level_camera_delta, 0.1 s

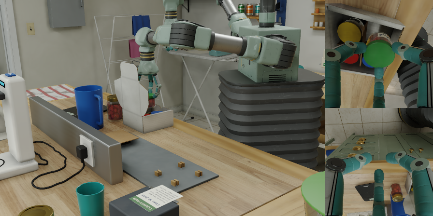R 43 232 1915, 0 100 0, 6 0 -100, 28, tips 0 -22 146, 19 11 146, -19 11 146. L -70 382 1549, 0 100 0, 16 0 99, 48, tips 0 33 146, 27 -16 146, -28 -16 146. Base. Camera 508, -1 28 96, 100 3 0

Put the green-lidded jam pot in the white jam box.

R500500500500500500501t500500500i500500500m500500500 L498513500500500500485t500490497i489507496m512508496 B500500500
